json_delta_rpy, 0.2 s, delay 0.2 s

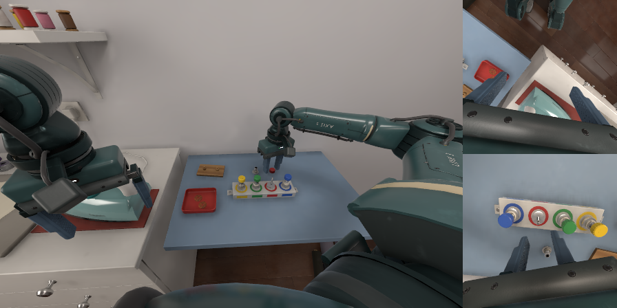R 406 -372 114, 0 -1 -100, 11 99 -1, 38. L 343 75 247, 0 0 -100, 0 100 0, 110. Base. Camera 105 -41 499, 70 -38 -61, -48 -88 0

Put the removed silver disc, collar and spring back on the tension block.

{"right": {"position": {"x": 35.9, "y": -4.5, "z": -20.9}}}
